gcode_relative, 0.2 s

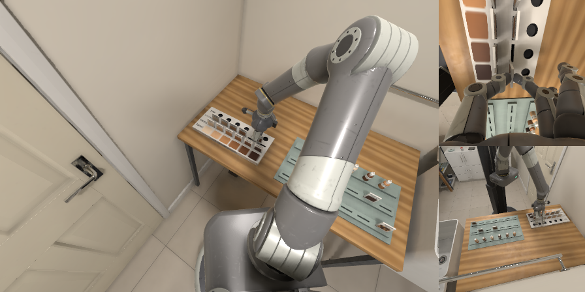R 572 -98 107, 8 -7 -99, 77 -63 11, 0, tips 0 -12 176, 30 99 175, 0 10 178, -30 95 176. Base. Camera 11 151 894, 54 -5 -84, -9 -100 0

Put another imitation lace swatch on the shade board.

G91 G1 X17.7 Y15.0 Z-4.7
